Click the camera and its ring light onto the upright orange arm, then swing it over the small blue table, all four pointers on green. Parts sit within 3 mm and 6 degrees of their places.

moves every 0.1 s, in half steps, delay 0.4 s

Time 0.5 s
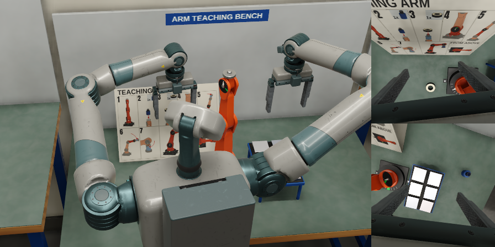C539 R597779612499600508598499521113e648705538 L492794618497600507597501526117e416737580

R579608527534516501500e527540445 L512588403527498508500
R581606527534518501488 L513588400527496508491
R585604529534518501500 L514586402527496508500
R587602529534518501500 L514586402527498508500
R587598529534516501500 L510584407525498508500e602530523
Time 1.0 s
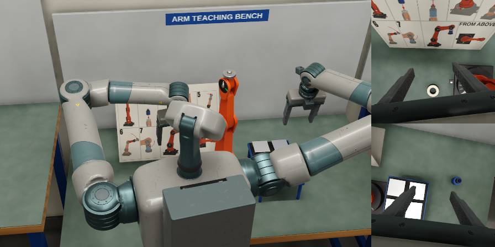C539 R613802618499595531600498509089e660723527 L492812599492596527596500528099e413742580

R585592527532516501500 L506580409525498506500e614524520
R574576524528514502500 L501568422521498506500e610526515
R560558519522510500500 L496552436516498505500e593520510
R537536513514506499500 L494534458510498503500e567508504
R521518506508504499500 L496518476
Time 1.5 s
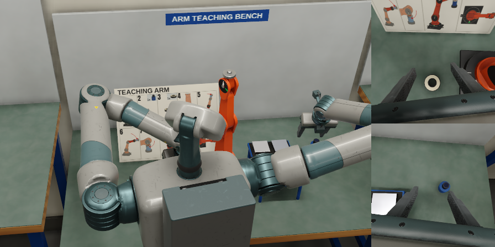C539 R630823625503585552600499496077e662728521 L495831580486588545595500530090e431749585

R508504501 L497506490
hold
hold
R500498498
hold
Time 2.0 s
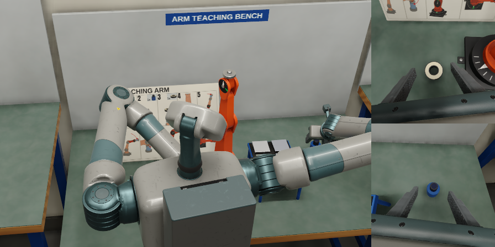C539 R638832628505579561600500492077e664733520 L494838571484584552595499531090e444752586

hold
R500496498
R500494496 L498498496
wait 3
R498500500 L500500498
R499516508 L498510502
R498536518 L499522506
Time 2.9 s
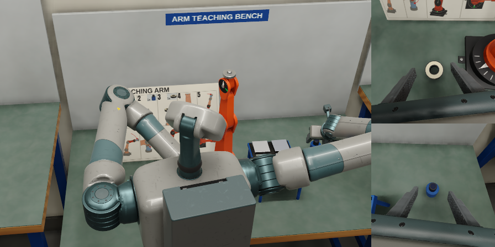C539 R639831628505579561600500491077e664733520 L494838571484584552595500531090e444751586

R498554528 L497534510
R499562534 L497540512
R501556532 L495538512
R500546526 L495532510
R502536520 L495526508
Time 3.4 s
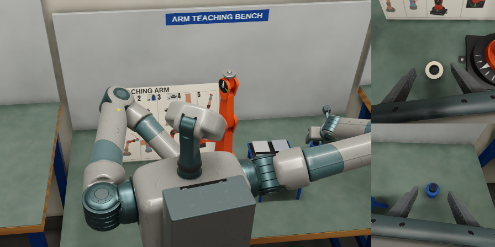C539 R638836631505579561600500492077e665737524 L494841572483584552595500531090e444754586

R499530516 L497520506
R499518510
hold
R500500500
R500498498500500500460 L500500498500500500460
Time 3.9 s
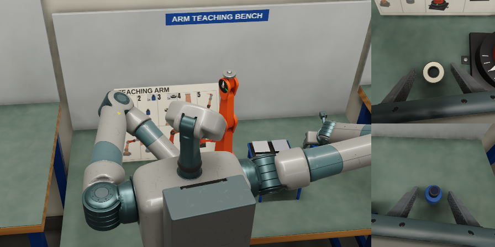C539 R639847636505579561600500491077e665746530 L493848575483584552595500531090e443758586

R500498498500500500460 L500500498500500500460
R498496498500500500460 L500500498500500500460
R498496498500500500490 L498498498500500500490
R498492498500500500490 L498496498500500500490
R498472498502500500490 L498482498500500500490
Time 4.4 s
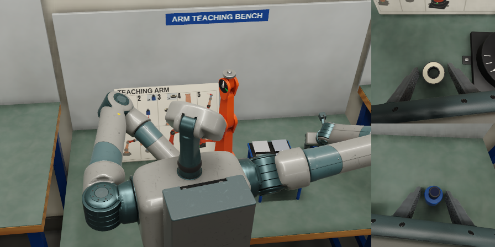C539 R639848637505579561600500491047e665747531 L493849575483584552595500531060e442759586

R494446497 L500464498
R479416490502496498500 L500440502502504500500
R460394481500492498500 L503424508502510500500
R444382475500488500500 L505410516500514500500
R435378469500488500500 L506402522500516500500
R433378470500486500500 L506398526500518500500
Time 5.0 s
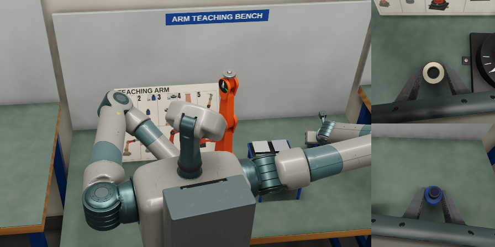C539 R639843637505579561600500491041e665744529 L493846575483584552595500531056e442755586

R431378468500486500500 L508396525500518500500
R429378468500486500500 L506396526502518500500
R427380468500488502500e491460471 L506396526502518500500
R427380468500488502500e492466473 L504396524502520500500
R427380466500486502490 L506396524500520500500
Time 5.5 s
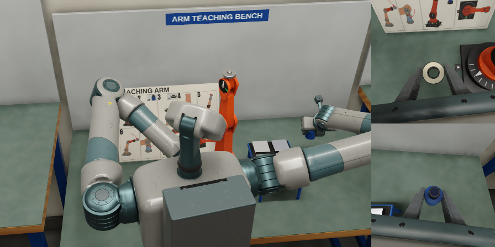C539 R627819632501579561600499499041e664731521 L495827579489584553598500520056e434737584

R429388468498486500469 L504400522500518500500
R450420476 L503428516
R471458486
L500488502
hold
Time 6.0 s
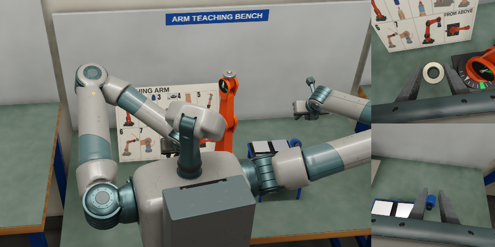C539 R613795626495579561600500508005e661723515 L496806585496584554600500507056e423721577

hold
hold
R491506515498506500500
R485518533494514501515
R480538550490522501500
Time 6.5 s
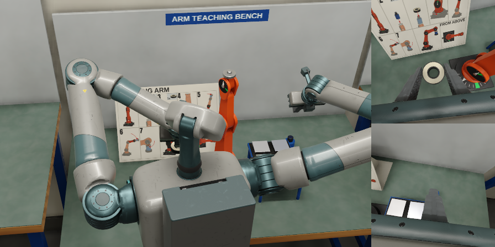C539 R608788624494580560599500511000e661722515 L497799586498584554600500503056e421719575

R483552556490526501500
R488558547490526501527
R497556530492524501500
R503552516494520503500
R507550507494518501500
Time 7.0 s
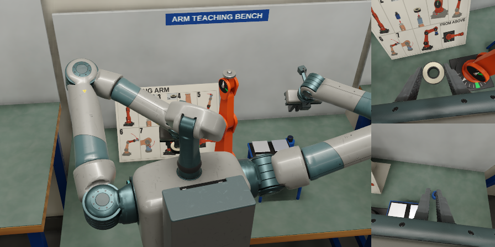C539 R606791630498582557600500503015e662730529 L496799586498584554600500503056e421719575

R508548503494516501500e499556530
R512562499492520501526e492518529
R520582496490526501500e484458527
R523600492488532501508e475434538
R522608494486532503500e466434553
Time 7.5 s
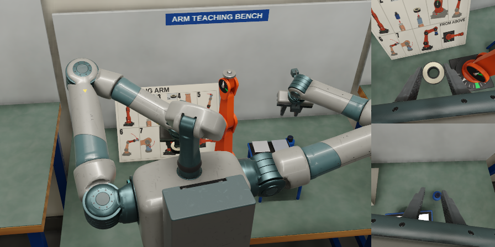C539 R605803636505585552599501488042e662748542 L496799586498584555600500503056e421719575

R516600497486530503500e467456559
R510580501490524503500e465466559
R504554502492516501500e474482546 L500498498
R500526502496508500500e484490527
R498508498e493498513
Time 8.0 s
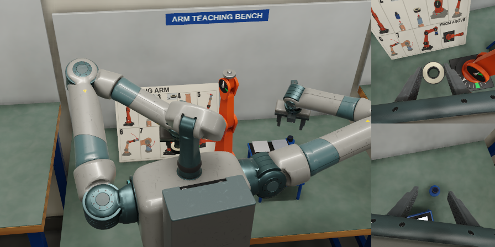C539 R610822635514589543595500468076e657738550 L496799586498584555600500503056e421718575

Re498498504
hold
hold
R502516504
R507536509
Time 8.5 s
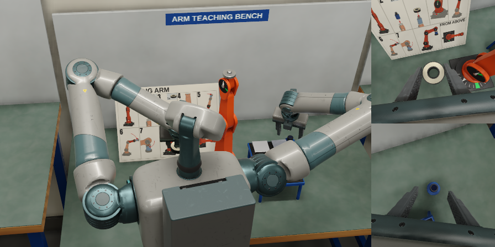C539 R611831636517591537591499459076e654736556 L496799586498584554600500503056e421718575

R511554515
R512560517
R509556515
R507548513
R505538510
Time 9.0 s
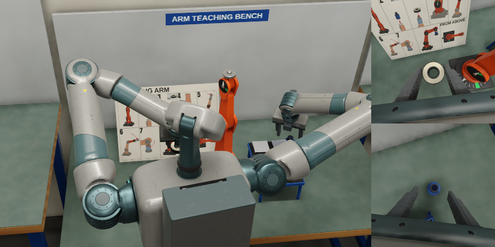C539 R611834637517591537591499459076e654736557 L496799586498584554600500503056e421718575

R503530508
R502518504
hold
hold
R500498498502500500460
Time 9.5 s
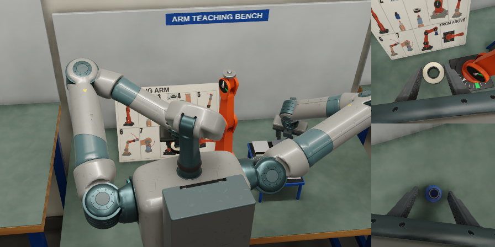C539 R613846640517591537591499459076e650738564 L496799586498584554600500503056e421718575

R498498498500500500460
R498498498500500500460
R498496498500500500460
R500496498500500500490
R500496498500500500490
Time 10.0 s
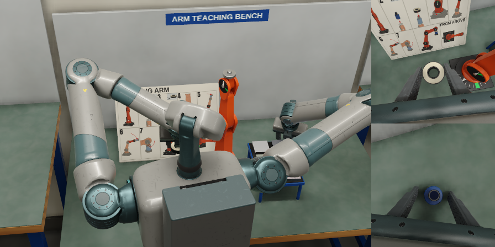C539 R614848641517591537591499459062e650738565 L496799586498584554600500503056e421718575

R500496498500500500490
hold
R498492498 L498496498
R498470498 L498486498
R496444496502498500500 L496474498
R487412491502492500500 L494460499
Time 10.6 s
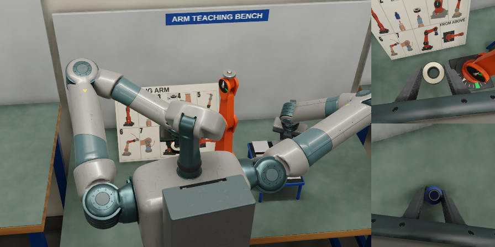C539 R614848641517591537591499459041e650738565 L496799586498584554600500503056e421718575

R477388486500484500500 L494450501
R464374479500478500500 L492440501
R458368476498476500500 L490432503
R451368472500474500500 L490426503
R447368468498474498500 L488424503
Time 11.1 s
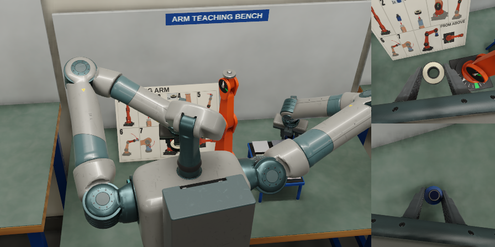C539 R613839641516591538592500462041e653736559 L496795586498584554600500503056e419715573

R445370467500474498500 L488422503
R443370467500474498500 L490422503
R441370465500474500500 L490420503
R441370465498474500500 L490420503e481462468
R441372463498474500500 L488420503e481464466
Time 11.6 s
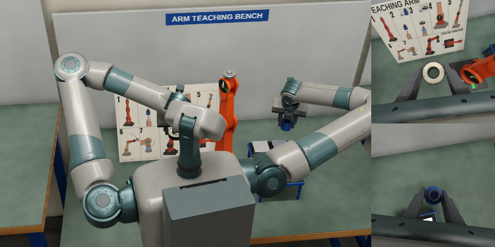C539 R604815637509591540597500477041e655731551 L494782587498584554600500503056e415709569

R439372463498472500500 L488420503e483466467
R436374461500472500500 L488420503
R434374462500474500500 L490420503
R434374460500474500500 L490420503
R434376460500474500500 L490422503
